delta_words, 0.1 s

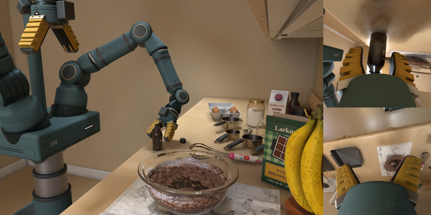R -242 16 615, 0 100 0, 36 0 93, 87. L -13 353 1022, -45 65 -61, 81 -1 -59, 58. Camera 408, 0 22 97, 100 0 0

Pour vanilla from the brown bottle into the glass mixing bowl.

R right 0 L left 5 down 8 near 6 close 1
